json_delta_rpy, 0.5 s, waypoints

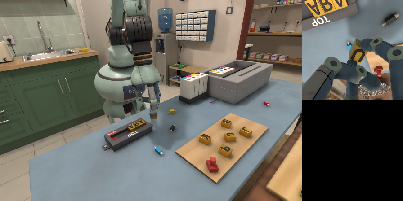R 432 -161 109, 21 -8 -97, 73 67 11, 33, tips 0 29 102, 21 10 148, -20 10 148. Base. Camera 802 -419 371, -73 52 -45, 61 79 -7

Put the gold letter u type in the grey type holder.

{"arm": {"position": {"x": -53.8, "y": -81.0, "z": -22.6}, "rotation": {"roll": 4.4, "pitch": 11.8, "yaw": 36.0}, "grip": 0.13, "thumb": {"thumb_x": 0.0, "thumb_y": -0.1, "thumb_z": -0.4}, "index": {"index_x": -17.3, "index_y": -3.1, "index_z": -6.6}, "middle": {"middle_x": 17.4, "middle_y": -0.4, "middle_z": -6.4}}, "base": {"forward": -0.1, "left": 0.1, "turn_left": 0.0}}
